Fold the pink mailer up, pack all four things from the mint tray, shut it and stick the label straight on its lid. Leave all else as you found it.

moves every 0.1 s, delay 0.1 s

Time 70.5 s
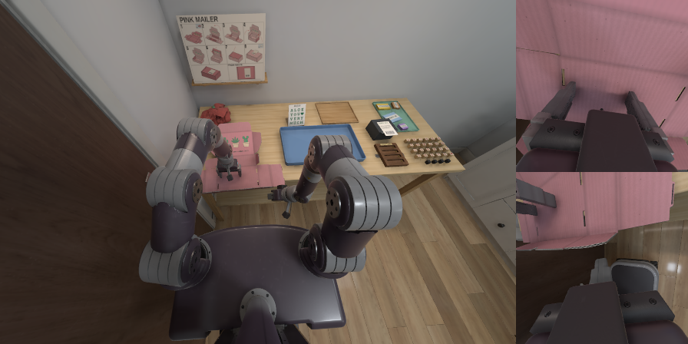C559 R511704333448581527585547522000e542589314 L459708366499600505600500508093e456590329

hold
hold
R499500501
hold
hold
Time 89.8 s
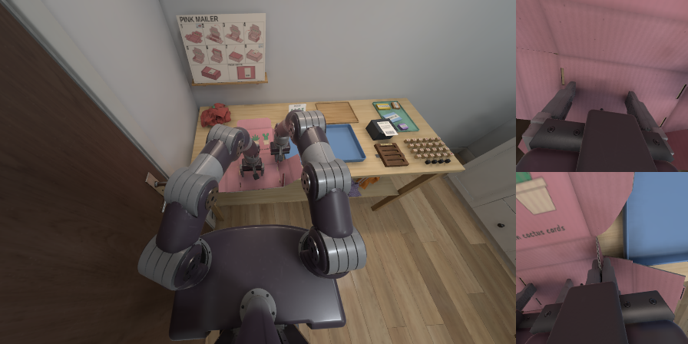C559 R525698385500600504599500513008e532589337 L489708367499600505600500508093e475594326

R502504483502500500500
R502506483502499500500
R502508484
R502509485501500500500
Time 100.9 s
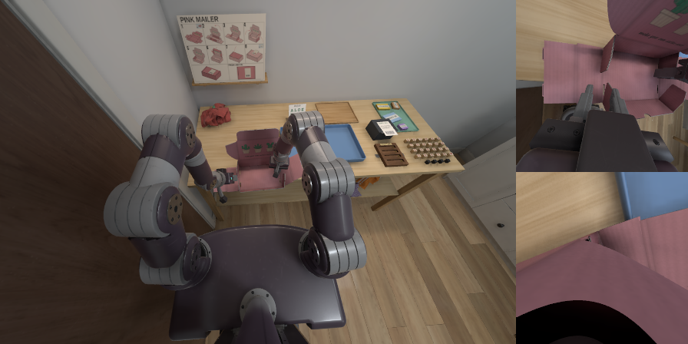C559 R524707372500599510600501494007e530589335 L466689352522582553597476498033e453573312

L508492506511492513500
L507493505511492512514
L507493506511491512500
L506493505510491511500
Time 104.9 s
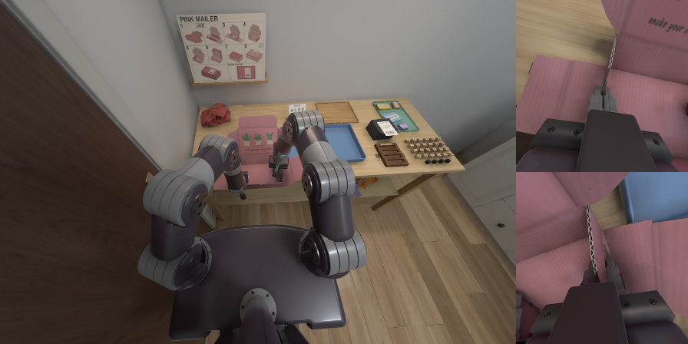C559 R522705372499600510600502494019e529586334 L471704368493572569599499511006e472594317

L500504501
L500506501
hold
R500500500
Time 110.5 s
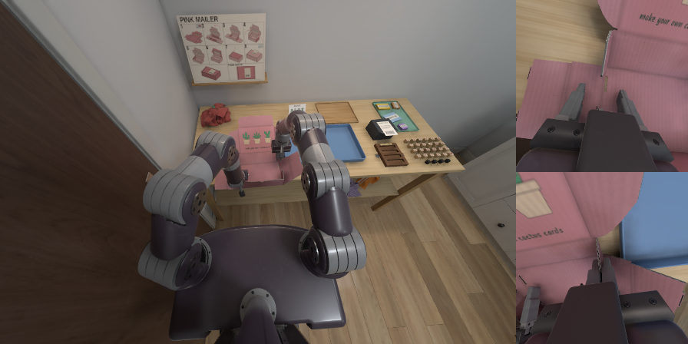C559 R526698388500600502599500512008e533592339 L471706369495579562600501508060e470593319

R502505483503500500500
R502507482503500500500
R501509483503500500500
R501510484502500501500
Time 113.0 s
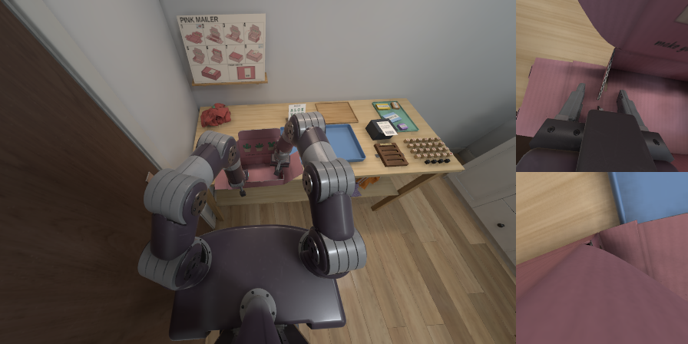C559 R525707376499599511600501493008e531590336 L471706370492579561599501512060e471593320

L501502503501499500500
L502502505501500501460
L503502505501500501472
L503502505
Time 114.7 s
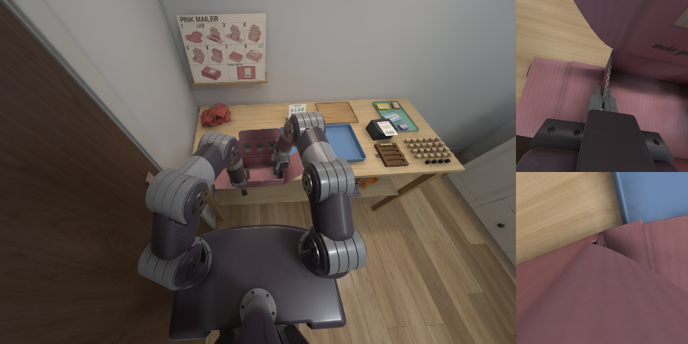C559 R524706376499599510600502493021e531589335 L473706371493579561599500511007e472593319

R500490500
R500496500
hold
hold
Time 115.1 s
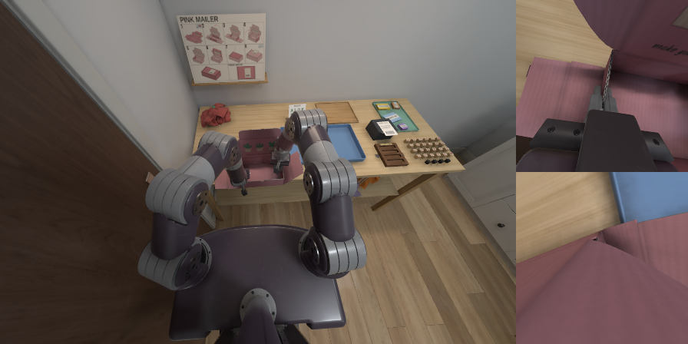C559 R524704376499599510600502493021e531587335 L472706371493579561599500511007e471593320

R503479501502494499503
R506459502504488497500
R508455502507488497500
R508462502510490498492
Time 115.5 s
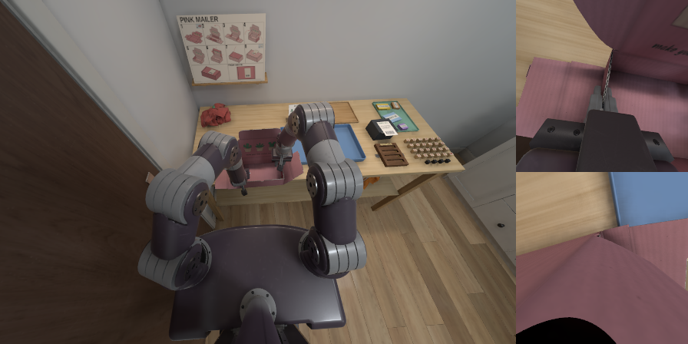C559 R526690376500599517600499506024e533575330 L472706371493579561599500511007e471593320

R507473503514494501500
R505482503516498503495
R505486503516499504500
R505486503516499505497
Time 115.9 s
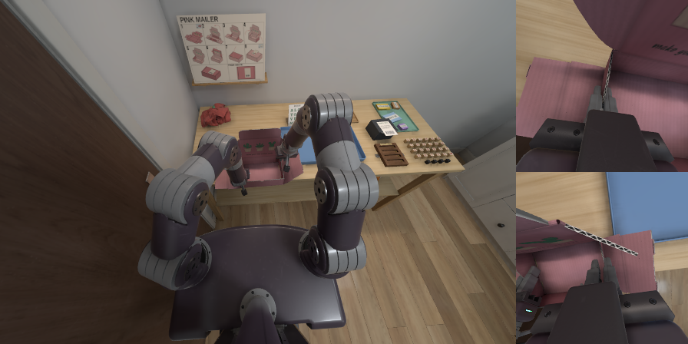C559 R529681377495592538599501512011e536566323 L472706371493579561599500511007e471593320

R505487502516498505500
R505487502516498505495
R505487503516497506500
R505488504515497505500
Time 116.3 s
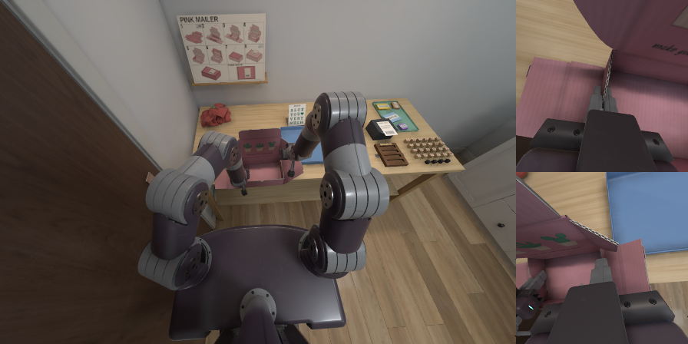C559 R531675378485580559599506516000e540564320 L472706371493579561599500511007e471593320

R507496513510498503500
R510504522
R511505528
R508503529
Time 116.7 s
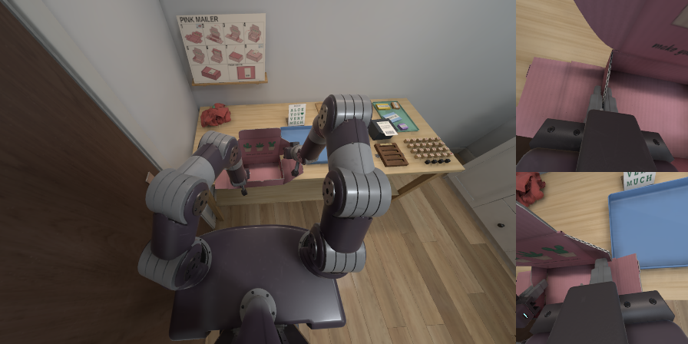C559 R534675386482574565598508518000e544568323 L472706371493579561599500511007e471593320

R503501530
R500500526
R508497502501501498500
R520494477501502497500
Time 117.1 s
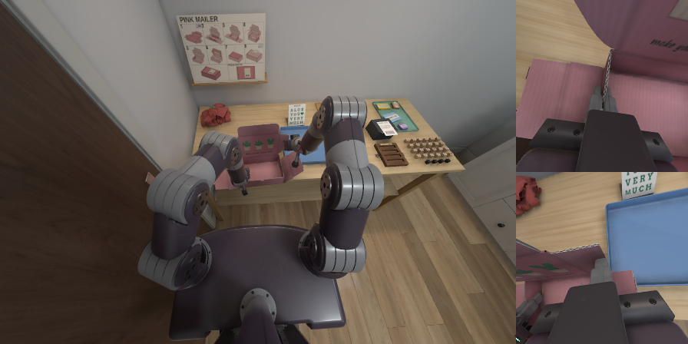C559 R536675394483574565598507518000e545570325 L472706371491578561599501513006e472593319

R529494465501502497500
R533498466501502496500
R537503474502502497500
R541507481502503498500
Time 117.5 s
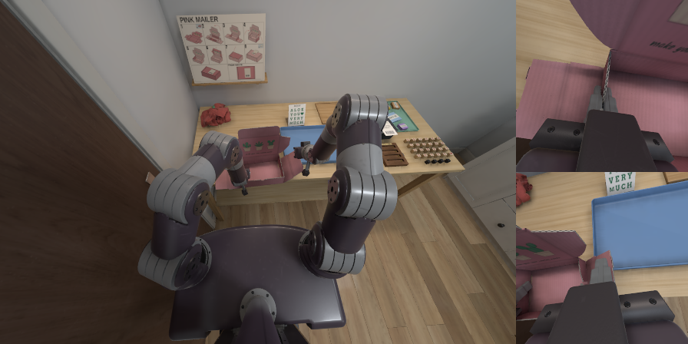C559 R550673381488573568599502515000e553566320 L472706371491578561599501513006e472593320

R543510485502503498500
R540511487502503499500
R525507492502503499500
R509502497
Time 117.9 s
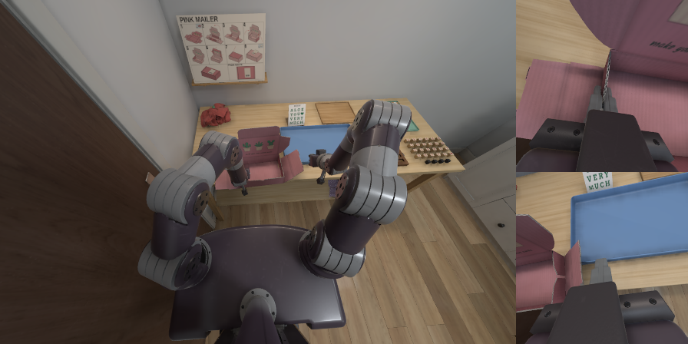C559 R565677376491571570599501512000e564570319 L472706371491578562599501512006e471593320

hold
hold
hold
Re504499506
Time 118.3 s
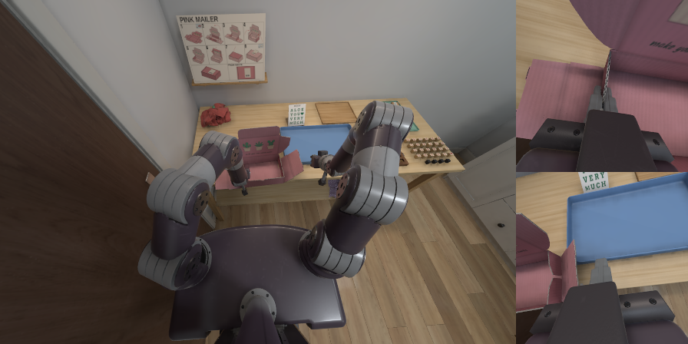C559 R566677376492570571599500511000e564570319 L472706371491578562599501512006e472593320

hold
hold
R487518512500498500500e494517517
R473533522500497500500e486531528
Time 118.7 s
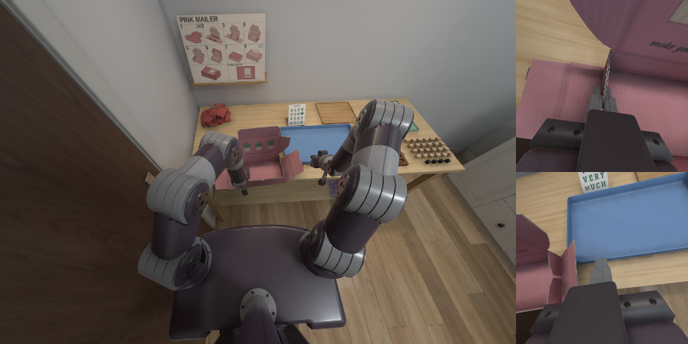C559 R564680378491570570599500512000e564572323 L472706372491578562599501512006e472594320

R464523516e476521521 L499507500
R461502504
R459488497
R459485495
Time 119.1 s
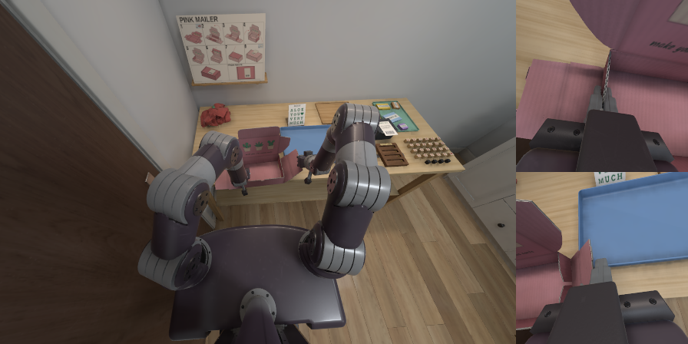C559 R548684381491570570599500513000e552575327 L472706371491578562599502512006e472594320

R459487496
R459492496499499500510
R461496498500499501509
R466500500500500501540
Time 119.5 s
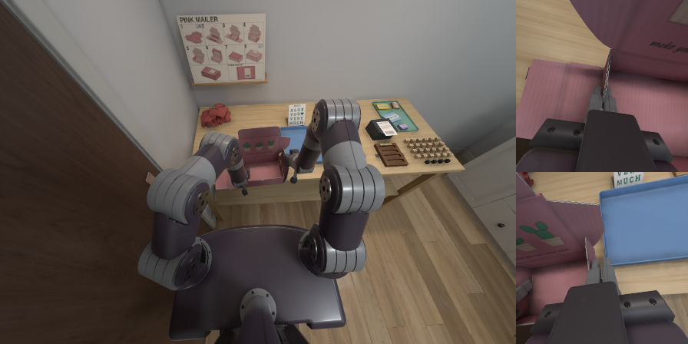C559 R532680379490571570599500514009e538571325 L472706371491578562599501513006e472593320

R479510502500500500540
R492520502500499500540
R499524504500499501521
R501522507
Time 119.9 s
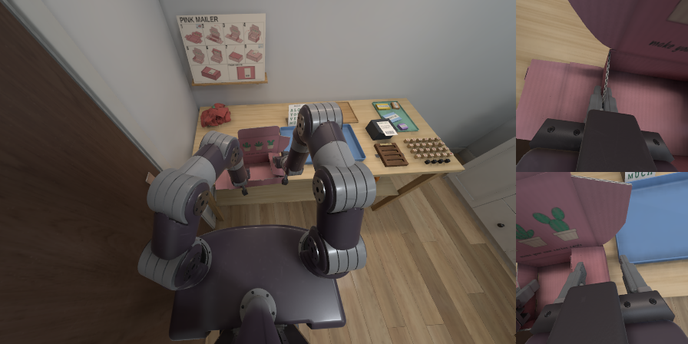C559 R526687380490571570599500514070e533578328 L472706371491578562599502513006e472593320

R499520508500500500494
R497519509500500499483
R496519508
R498518507500500499488
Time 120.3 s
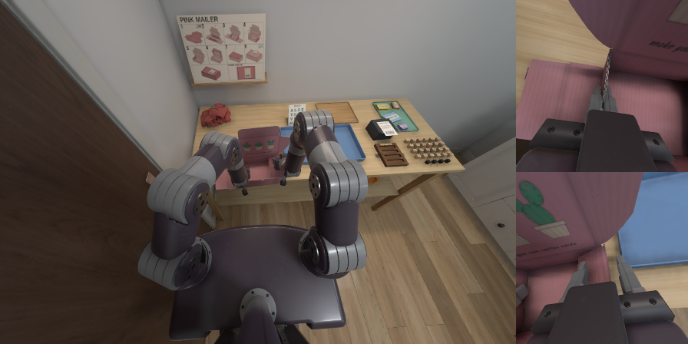C559 R525695383490571570599500514053e533586331 L472706371491578562599502513006e472593320

R501515506500501499500
R503511505500502499490
R504509505500503497500
R504507504501504496500
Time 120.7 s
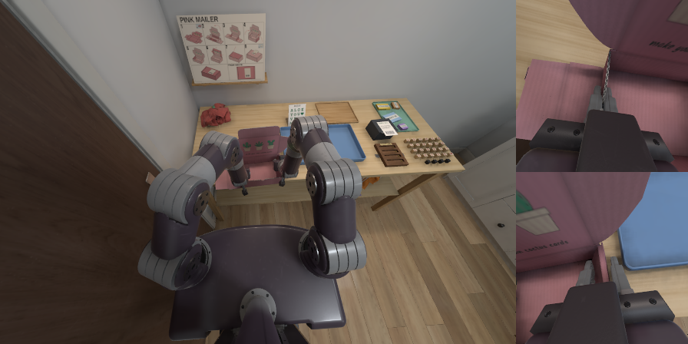C559 R526700386493571570599498512033e532591333 L472706371491578562599501513006e472594320

R503506503
R503505502500502498500
R504504502
hold
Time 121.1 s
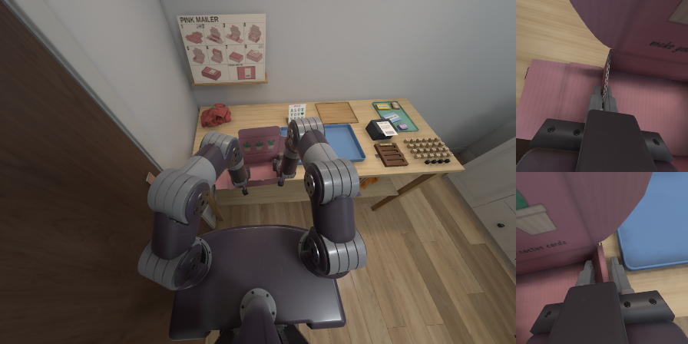C559 R526700386496570571599496509034e531592334 L473706372491578562599501513007e472594320

R504504502499501498467
hold
R506504502
hold
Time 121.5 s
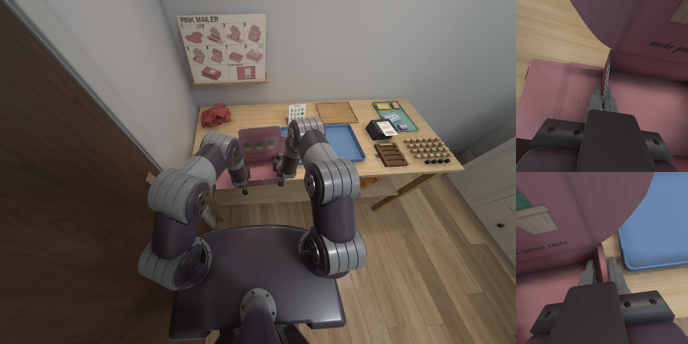C559 R526700386494570571599498511024e531592334 L473706372491578562599501513007e472594320

R506504502
hold
hold
hold
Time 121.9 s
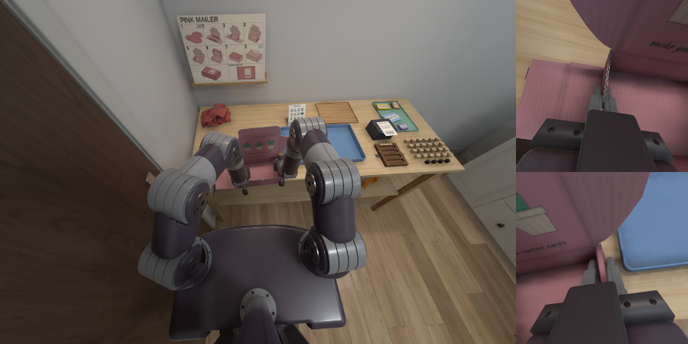C559 R526700386492569572599499511019e532592334 L473706372491578562599501513006e472594320

hold
hold
hold
hold
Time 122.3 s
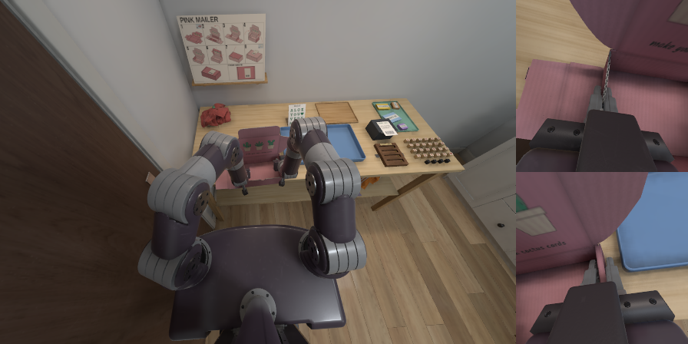C559 R526700386492569572599499512018e532592334 L473706372491578562599501513006e472594320

hold
hold
hold
hold
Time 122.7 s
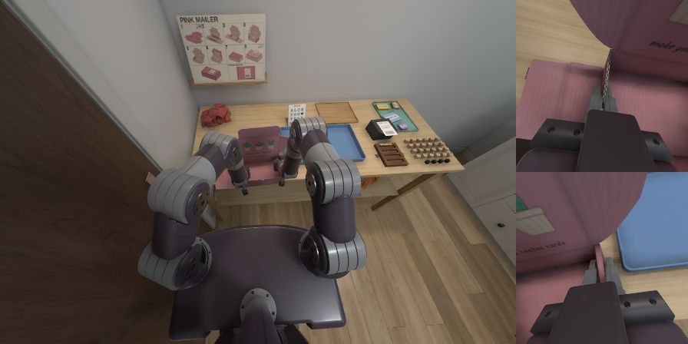C559 R526700386493569572599499511017e532592334 L472706372491578562599501513006e472594320

hold
hold
hold
hold
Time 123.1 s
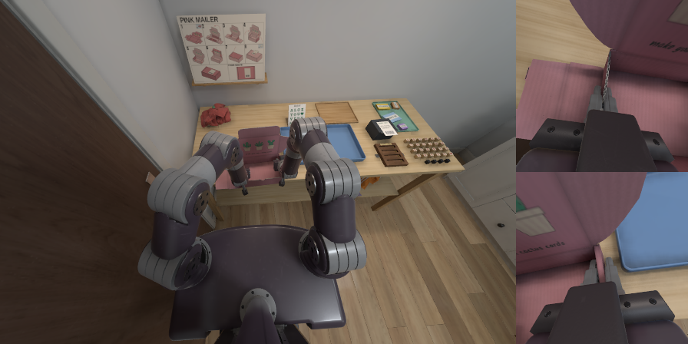C559 R527700386493569572599498511016e532592334 L472706372491578562599501513006e472594320

hold
hold
R502503502498500499500 L498508499
R502502502498498501500 L498509499
R502500502499497502500
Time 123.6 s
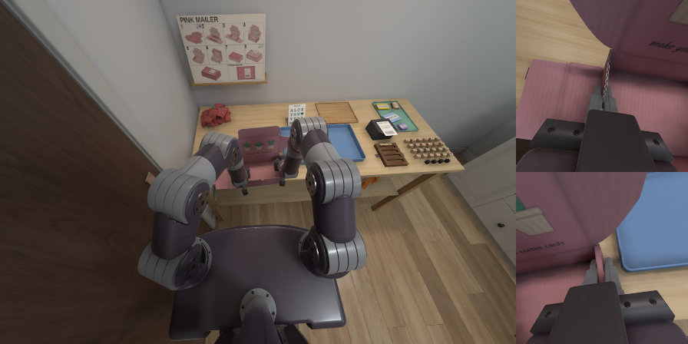C559 R527700386491570571599500514014e533592334 L473706372491578562599501513006e472594320

R503498502499498503500
R503498502499498502500
hold
R503498501499501499500
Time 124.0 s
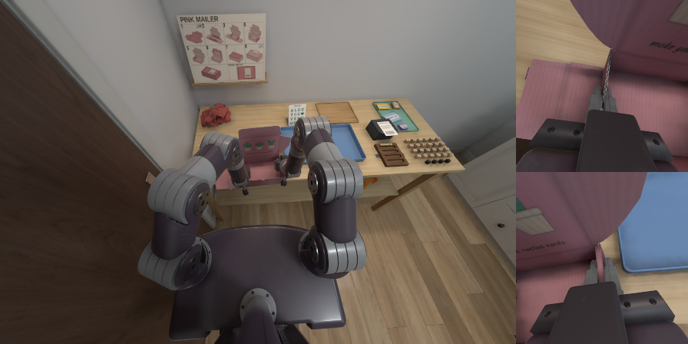C559 R527700386488570570599501516013e535592334 L473706372491578562599501513007e473594320

R503498501500503498500
R503499501500504497500
R503499501500505497500
R503499501500504497500
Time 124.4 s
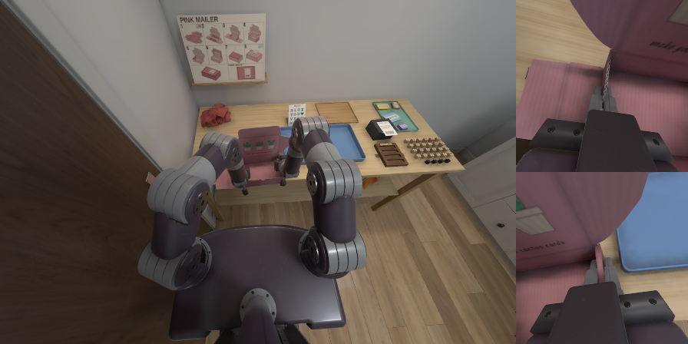C559 R527700386492570571599498513013e533591333 L473706372492578562599501512007e472594320

hold
hold
R503500502500504499500
R503500502500504498510
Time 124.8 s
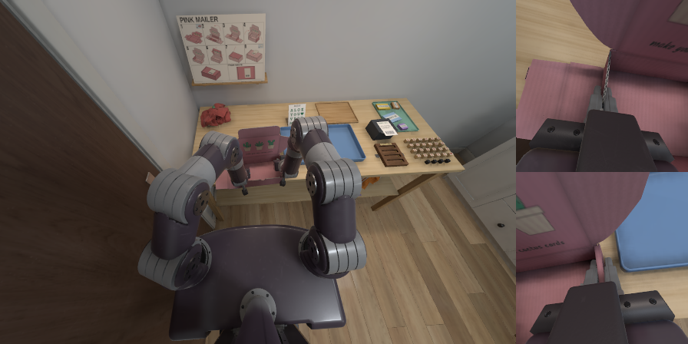C559 R527700386494570571599497512014e532591333 L473706372492578562599501512007e472594320

R503500502
R503501503
R503505503
R503509503500503499503
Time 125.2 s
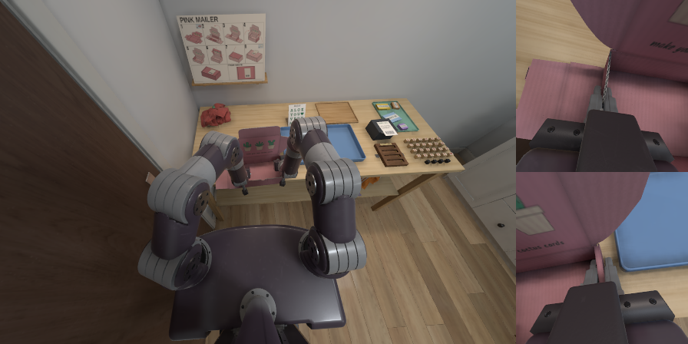C559 R527700386495570571599496511018e532592334 L473706372491578562599501512007e472594320

R503514503
R500512501500502499494
R502513501
R502512501
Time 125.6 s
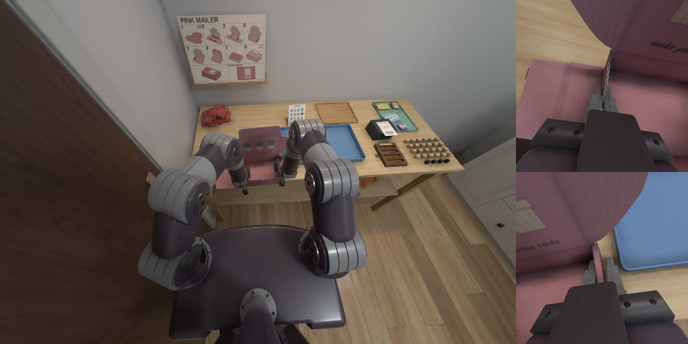C559 R528702387496571570599496510019e532594335 L473706373491578562599501513007e472594321

hold
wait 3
R502512501
R502514501
R502515501
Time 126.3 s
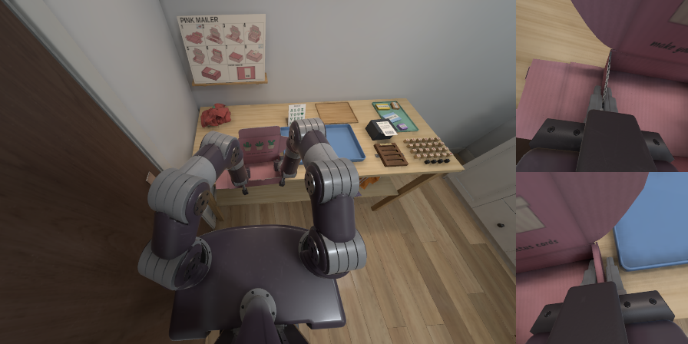C559 R528703387496572570599496510019e532594335 L473706373491578562599501513007e472594321

hold
hold
R501510502
R501505502
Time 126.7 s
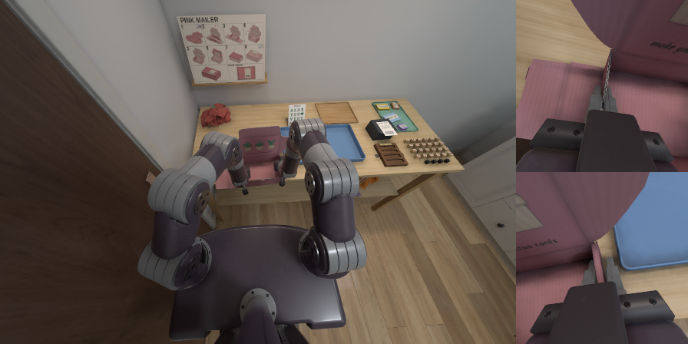C559 R528703387496572569599496510019e532594335 L473706373491578562599501513007e472594321

R501501502
R500498502504501499491
R500497502504499501500
R500496502503497503484
